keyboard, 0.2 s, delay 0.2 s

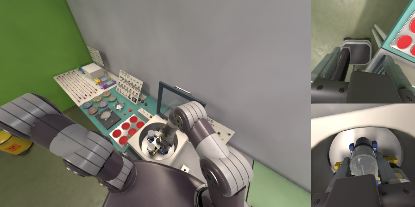R 78 767 289, 0 100 -1, -63 -1 -78, 54. L -423 664 202, -1 100 0, 43 0 90, 94. Base. Camera 1731, 0 73 68, 100 0 0

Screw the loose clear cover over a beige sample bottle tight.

R> z14
